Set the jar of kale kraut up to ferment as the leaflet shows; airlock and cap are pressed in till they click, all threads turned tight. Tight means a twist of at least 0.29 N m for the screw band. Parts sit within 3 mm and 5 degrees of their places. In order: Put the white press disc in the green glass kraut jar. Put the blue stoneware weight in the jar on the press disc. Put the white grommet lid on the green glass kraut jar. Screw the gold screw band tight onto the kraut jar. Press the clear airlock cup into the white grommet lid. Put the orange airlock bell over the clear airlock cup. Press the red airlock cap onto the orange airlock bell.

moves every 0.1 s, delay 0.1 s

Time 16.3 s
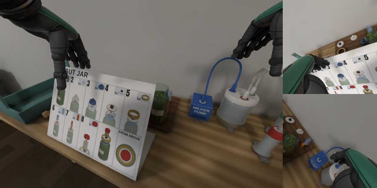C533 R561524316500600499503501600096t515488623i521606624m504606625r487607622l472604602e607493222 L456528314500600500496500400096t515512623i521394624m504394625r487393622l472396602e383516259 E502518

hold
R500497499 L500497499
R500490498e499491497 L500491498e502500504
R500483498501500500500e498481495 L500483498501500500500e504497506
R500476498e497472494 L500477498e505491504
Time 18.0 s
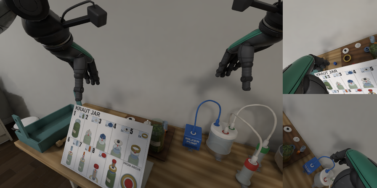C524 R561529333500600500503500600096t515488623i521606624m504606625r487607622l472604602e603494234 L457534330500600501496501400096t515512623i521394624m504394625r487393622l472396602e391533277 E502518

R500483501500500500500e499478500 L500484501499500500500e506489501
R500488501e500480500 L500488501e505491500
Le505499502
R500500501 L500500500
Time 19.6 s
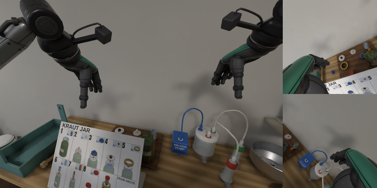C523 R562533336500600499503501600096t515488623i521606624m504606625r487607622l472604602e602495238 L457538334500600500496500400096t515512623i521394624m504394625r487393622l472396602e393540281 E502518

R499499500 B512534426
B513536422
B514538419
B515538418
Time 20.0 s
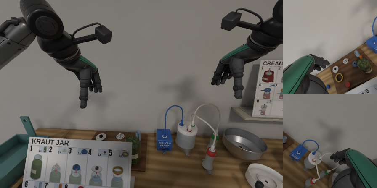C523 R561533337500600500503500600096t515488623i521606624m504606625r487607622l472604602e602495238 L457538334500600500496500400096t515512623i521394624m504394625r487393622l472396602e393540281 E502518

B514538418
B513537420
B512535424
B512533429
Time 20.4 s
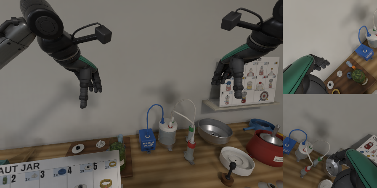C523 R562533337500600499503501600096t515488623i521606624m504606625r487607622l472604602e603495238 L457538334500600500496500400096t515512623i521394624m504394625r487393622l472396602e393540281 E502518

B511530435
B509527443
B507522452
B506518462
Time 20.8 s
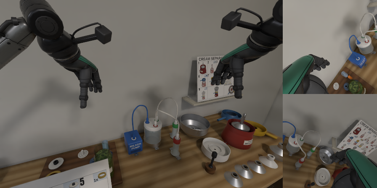C523 R562533336500600499503501600096t515488623i521606624m504606625r487607622l472604602e603495237 L457538334500600500496500400096t515512623i521394624m504394625r487393622l472396602e393540281 E502518

B504513472
B502508483
hold
hold
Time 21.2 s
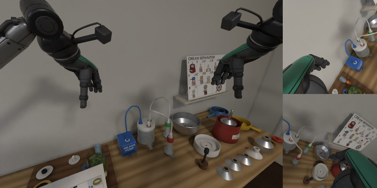C523 R561533336500600499503501600096t515488623i521606624m504606625r487607622l472604602e603495238 L457538334500600500496500400096t515512623i521394624m504394625r487393622l472396602e393540281 E502518

hold
hold
hold
hold
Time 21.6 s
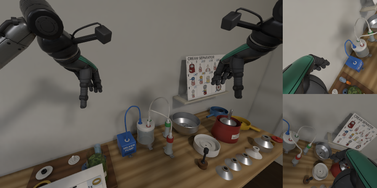C523 R561533336500600499503501600096t515488623i521606624m504606625r487607622l472604602e602495238 L457538334500600500496500400096t515512623i521394624m504394625r487393622l472396602e393540281 E502518

E512510
E538533
E570560
E593580
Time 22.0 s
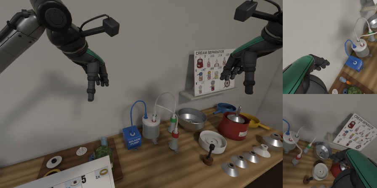C529 R575531328500600499515501599096t515488623i521606624m504606625r487607622l472604602e603492225 L471535338500600500484500401096t515512623i521394624m504394625r487393622l472396602e401537293 E509524

E596582
E576565
hold
hold
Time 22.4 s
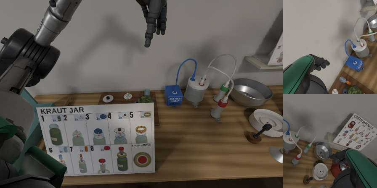C545 R605523298499600500548501588096t515488623i521606624m504606625r487607622l472604602e598485191 L511528342500600500451500413096t515512623i521394624m504394625r487393622l472396602e430530323 E528541

hold
hold
hold
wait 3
L499502500500503502500
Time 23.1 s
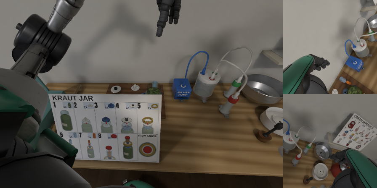C546 R607523295499600500550501587096t515488623i521606624m504606625r487607622l472604602e597484189 L514527342500600500449500414096t515512623i521394624m504394625r487393622l472396602e432530325 E530542

L496505501501508505500e492495498
L493509502501513507500e482489495
L489512503501517509500e475485492
L484516504500520510500e472485490
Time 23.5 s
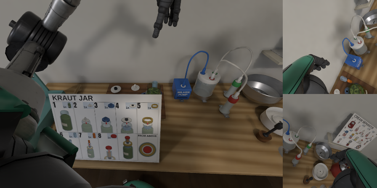C546 R607523295499600500550501587096t515488623i521606624m504606625r487607622l472604602e597484189 L511530343492600502438497421096t515512623i521394624m504394625r487393622l472396602e426526323 E530542

Re501501500 L479519505499522508500e467485486
L476522507497523505500e464489482
L474521508495523502500e462491479
L473521507495521498500e464495478
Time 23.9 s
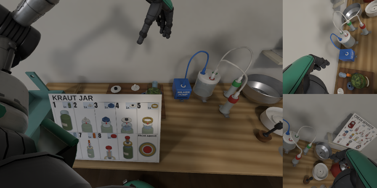C546 R607523295499600500550501587096t515488623i521606624m504606625r487607622l472604602e597485189 L503539345482598504417487445096t515512623i521394624m504394625r487393622l472396602e412521317 E530542

L475519506495517494500e467500478
L480514506496514491500e470504479
L484512505497511490500e476507482
L488509504499508491500e481507485
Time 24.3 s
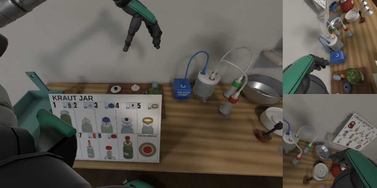C546 R607523295499600500550501587096t515488623i521606624m504606625r487607622l472604602e597485189 L494546348492600501406492468096t515512623i521394624m504394625r487393622l472396602e400522308 E530542

L492505502499505493500e489503490
L496502501e494502495
hold
L500500500500500500500
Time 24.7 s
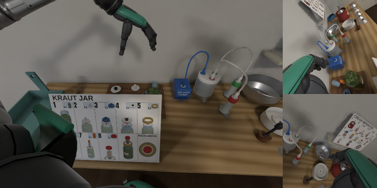C546 R607523295499600500550501587096t515488623i521606624m504606625r487607622l472604602e597485189 L491548348500600500403500474096t515512623i521394624m504394625r487393622l472396602e397523306 E530542

hold
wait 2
R503499497
R507498493500501500500
R513497489501502499500e499501489
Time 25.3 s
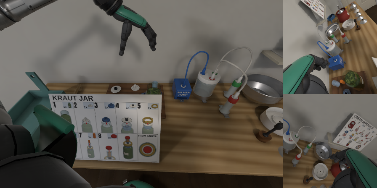C546 R608523295499600500550501587096t515488623i521606624m504606625r487607622l472604602e598485189 L491549348500600500403500474096t515512623i521394624m504394625r487393622l472396602e397523306 E530542

R518496484501503499500e498501485
R522495478501503499500e499505481
R525496474501503500500e500509478
R528498470501504500500e501512475
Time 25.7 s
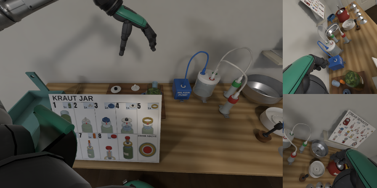C546 R616521287501600501553499585096t515488623i521606624m504606625r487607622l472604602e597487180 L491549348500600500403500474096t515512623i521394624m504394625r487393622l472396602e397523306 E530542

R529500468501504500500e501514474 L501499500
R528503466502502501500e501517473
R525507465502501502500e502521473
R522511467501500503500e503524475
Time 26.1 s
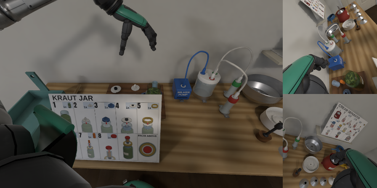C546 R628522274499600504557497582096t515488623i521606624m504606625r487607622l472604602e598495168 L491548348500600500403500474096t515512623i521394624m504394625r487393622l472396602e397523306 E530542

R518516471501499504500e505528479
R514520476501497504500e506531482
R509523482501494504500e507532486
R503525489501491504500e508533491
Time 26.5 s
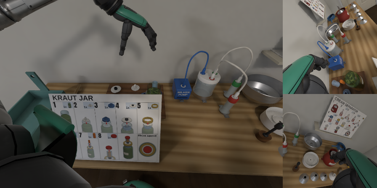C546 R634529262493600507554498584096t515488623i521606624m504606625r487607622l472604602e601508160 L491548349500600500403500474096t515512623i521394624m504394625r487393622l472396602e397523306 E530542

R496526497502489504500e509532497
R490525504501487504500e511534502
R485523511501486503500e512530508
R481520517501484501500e513528513
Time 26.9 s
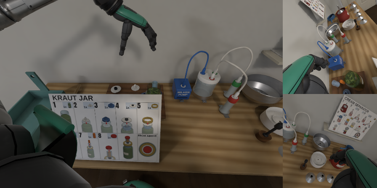C546 R632539262486599508540498592096t515488623i521606624m504606625r487607622l472604602e605522161 L491548349500600500403500474096t515512623i521394624m504394625r487393622l472396602e397523306 E530542

R478517520501483499500e514524517
R475513522500482498500
R473510523500482497500
R473508522500482496500e510511522
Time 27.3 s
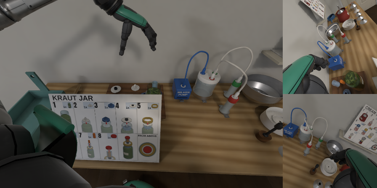C546 R622546270486599505515497599096t515488623i521606624m504606625r487607622l472604602e610530169 L491548349500600500403500474096t515512623i521394624m504394625r487393622l472396602e397523306 E530542

R473505521500483495500
R474503519500485495500e509506522
R477503516499486495500e507498518
R480500513499488495500e505494514
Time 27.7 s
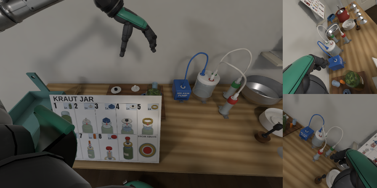C546 R611549279492600502491497600096t515488623i521606624m504606625r487607622l472604602e614533178 L491549349500600500403500474096t515512623i521394624m504394625r487393622l472396602e397523306 E530542

R483499511500490495500e504493513
R486500508500491496500e503497511
R490499506500493497500e502498509
R494499504499496498500e502497506
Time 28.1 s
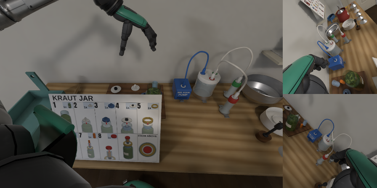C546 R605548283498600500476499597096t515488623i521606624m504606625r487607622l472604602e615531182 L491548348500600500403500474096t515512623i521394624m504394625r487393622l472396602e397523306 E530542

R497500501
hold
R500499500501500500500
hold
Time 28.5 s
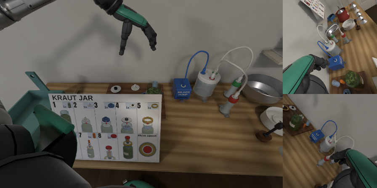C546 R604548283500600500474500597096t515488623i521606624m504606625r487607622l472604602e615530183 L491548348500600500403500474096t515512623i521394624m504394625r487393622l472396602e397523306 E530542

hold
hold
Li501500500r500507501l500501501
Li502500500m501500500r500533498l502518507
Li502500500m502500500r502561474l505549500
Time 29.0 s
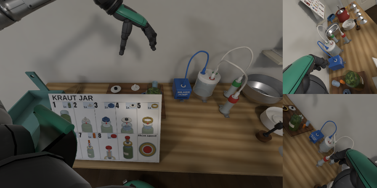C546 R604548284500600500474500597096t515488623i521606624m504606625r487607622l472604602e615530183 L491548348500600500403500474096t515512623i522394624m504394625r488398622l472397603e397523306 E530542

Lr502555453l507563474
Lr504531452l505544454
Li501500500r502506472
Lr500501491l500500480
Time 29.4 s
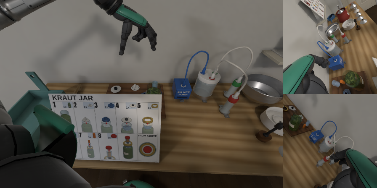C546 R604548284500600500474500597096t515488623i521606624m504606625r487607622l472604602e615530183 L491548348500600500403500474096t515512623i523394624m506394625r490460575l478462572e397523306 E530542

Lr500500494l501500494
L499503502t500495501i500508501m500505500l501500496
L498509507t500490501i500514501m500511500
L497516512500494500500t500489501i500514501m500512500
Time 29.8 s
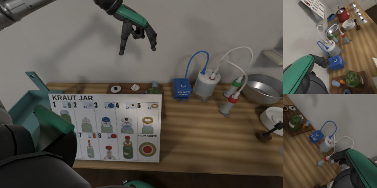C546 R604548284500600500474500597096t515488623i521606624m504606625r487607622l472604602e615530183 L491549349500600500403500474096t515509624i524400625m506397625r490460567l479461560e397523306 E530542

L496522515500485500500t500487500i500511500m500512500
L495527517501477500500t500488500i500511500m500512500
L494531519501471500500t500487500i500511500m500512500
L494533521501467500500t500487500i500511500m500512500
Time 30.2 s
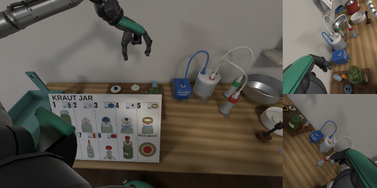C546 R604548284500600500474500597096t515488623i521606624m504606625r487607622l472604602e615530183 L489559356500600500413500451064t515494624i524416626m506413625r490460566l479461560e395526305 E530542

L494534522500466500500t500488500i500512500m500512500
L495535522500466500500t500490500i500512500m500512500e506499505
L495534522501467500500t500491500i500506500m500511500
L495534523502467500500t500493500i500504500m500505500
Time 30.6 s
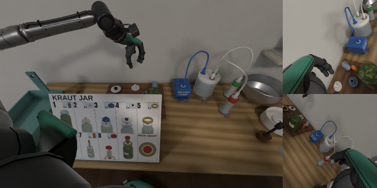C546 R604548284500600500474500597096t515488623i521606624m504606625r487607622l472604602e615530183 L487574365500600499446499416036t515480624i524430626m506428625r490460566l479461560e398527307 E530542

L494535522501466501500t500497500m500503500
L494535522501466501500t499500500
L495534523501466500500t500496499i500503499m500504499r500500499e528499520
L495534523501466500500t500499500i500501500m500501500r501500500e531501520
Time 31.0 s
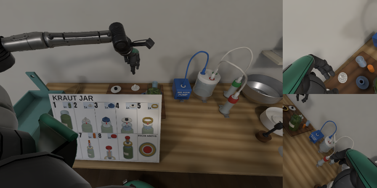C546 R604548284500600500474500597096t515488623i521606624m504606625r487607622l472604602e615530183 L485589375500600499491499400028t515476624i524433626m506432625r490460566l479461560e407527315 E530542

L494534522501466500500t500498500r500500501e535502520
L494535522501466501500i500499500r500500501
L495533522501466501500
L495534521500467500500
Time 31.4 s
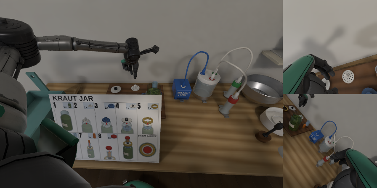C546 R604549284500600500474500597096t515488623i521606624m504606625r487607622l472604602e615530183 L483604384500600500539500408025t515474624i524433625m506433625r490460567l479461560e423530323 E530542

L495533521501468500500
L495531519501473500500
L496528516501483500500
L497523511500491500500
